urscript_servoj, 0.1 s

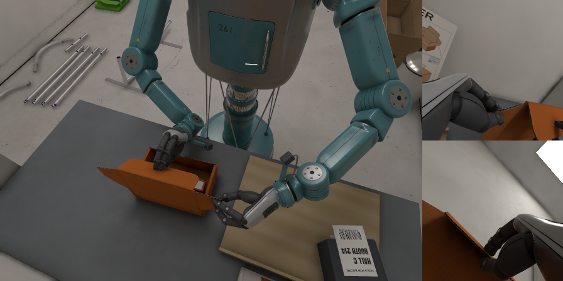R joints 46 18 -82 79 -87 -82 117, 581 -72 942, 100 -3 -7, 7 0 100, 12, tips 16 33 123, 21 60 126, 9 61 126. L joints 55 38 -59 77 125 -23 8, 616 97 936, -1 -95 -31, -100 1 0, 0, tips 16 -40 124, 21 -51 126, 4 -52 124. Torso joints 288. Base. Camera 784 156 1499, -49 -20 -85, -34 94 -3
servoj([0.7991, 0.3211, -1.4374, 1.3870, -1.5144, -1.4256, 2.0492]) # right
rq_move(223) # right
set_thumb([0.016, 0.033, 0.123]) # right
set_index([0.021, 0.060, 0.126]) # right
set_middle([0.009, 0.061, 0.126]) # right
servoj([0.9648, 0.6704, -1.0268, 1.3405, 2.1871, -0.3957, 0.1437]) # left
rq_move(255) # left
set_thumb([0.016, -0.040, 0.124]) # left
set_index([0.021, -0.051, 0.126]) # left
set_middle([0.004, -0.052, 0.124]) # left
set_torso([0.288])
set_base([0.000, 0.000, 0.0000])

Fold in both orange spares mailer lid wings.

servoj([0.7991, 0.3209, -1.4351, 1.3845, -1.5048, -1.4197, 2.0448]) # right
rq_move(141) # right
set_thumb([0.015, 0.016, 0.124]) # right
set_index([0.020, 0.080, 0.123]) # right
set_middle([0.006, 0.075, 0.125]) # right
servoj([0.9658, 0.6688, -1.0267, 1.3393, 2.1871, -0.3994, 0.1418]) # left
set_thumb([0.021, -0.081, 0.100]) # left
set_index([0.018, -0.021, 0.108]) # left
set_middle([0.005, -0.043, 0.119]) # left
set_base([0.000, 0.000, -0.0003])
